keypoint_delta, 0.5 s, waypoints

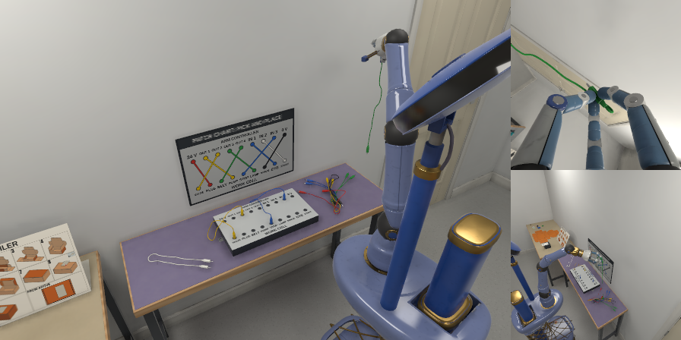R 485 382 1359, 16 36 92, 6 -93 35, 7, tips 0 -9 144, 13 5 146, -11 3 146. Base. Camera 1157, -3 57 82, 100 6 0

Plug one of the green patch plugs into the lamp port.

R501500500498494502497506498t500501499i492499496m508500496 B500500500
